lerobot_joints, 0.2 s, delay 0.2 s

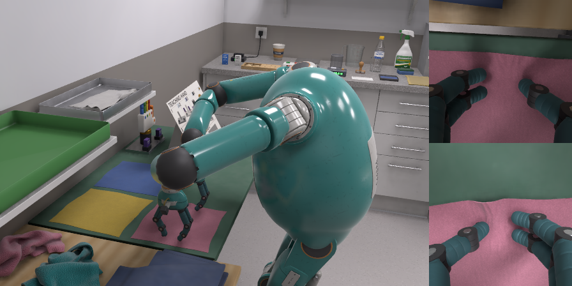R joints 87 19 -87 97 -105 77 96, 336 67 25, -1 0 -100, -100 -3 1, 25, tips 0 -22 145, 12 20 146, -12 20 147. L joints 61 74 -75 126 -110 72 71, 325 255 25, -4 -1 -100, 100 4 -4, 36, tips 0 30 146, 12 -24 147, -12 -23 146. Torso joints 469. Base. Camera -131 1350 776, 27 -89 -36, -95 -31 3
{"right_j1.pos": 87.1, "right_j2.pos": 18.6, "right_j3.pos": -87.5, "right_j4.pos": 97.0, "right_j5.pos": -105.5, "right_j6.pos": 77.2, "right_j7.pos": 96.5, "right_grip.pos": 20, "right_thumb_x.pos": 0.0, "right_thumb_y.pos": -21.7, "right_thumb_z.pos": 145.2, "right_index_x.pos": 11.5, "right_index_y.pos": 20.2, "right_index_z.pos": 146.3, "right_middle_x.pos": -11.5, "right_middle_y.pos": 20.4, "right_middle_z.pos": 146.7, "left_j1.pos": 61.1, "left_j2.pos": 73.8, "left_j3.pos": -74.6, "left_j4.pos": 126.1, "left_j5.pos": -110.3, "left_j6.pos": 71.9, "left_j7.pos": 71.1, "left_grip.pos": 28, "left_thumb_x.pos": 0.0, "left_thumb_y.pos": 29.5, "left_thumb_z.pos": 146.5, "left_index_x.pos": 11.5, "left_index_y.pos": -23.8, "left_index_z.pos": 146.6, "left_middle_x.pos": -11.5, "left_middle_y.pos": -22.7, "left_middle_z.pos": 146.5, "t1.pos": 469.2, "forward.pos": 0.0, "left.pos": 0.0, "turn_left.pos": 0.0}

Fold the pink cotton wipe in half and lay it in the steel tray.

{"right_j1.pos": 87.0, "right_j2.pos": 18.6, "right_j3.pos": -87.6, "right_j4.pos": 97.8, "right_j5.pos": -105.8, "right_j6.pos": 77.4, "right_j7.pos": 97.4, "right_grip.pos": 37, "right_thumb_x.pos": 0.0, "right_thumb_y.pos": -32.4, "right_thumb_z.pos": 145.3, "right_index_x.pos": 11.5, "right_index_y.pos": 31.0, "right_index_z.pos": 146.3, "right_middle_x.pos": -11.5, "right_middle_y.pos": 31.0, "right_middle_z.pos": 146.8, "left_j1.pos": 60.6, "left_j2.pos": 73.9, "left_j3.pos": -74.7, "left_j4.pos": 127.0, "left_j5.pos": -111.0, "left_j6.pos": 71.9, "left_j7.pos": 71.9, "left_grip.pos": 36, "left_thumb_x.pos": 0.0, "left_thumb_y.pos": 31.5, "left_thumb_z.pos": 145.5, "left_index_x.pos": 11.5, "left_index_y.pos": -29.8, "left_index_z.pos": 146.6, "left_middle_x.pos": -11.5, "left_middle_y.pos": -30.7, "left_middle_z.pos": 146.4, "t1.pos": 469.3, "forward.pos": 0.0, "left.pos": -0.1, "turn_left.pos": 0.0}
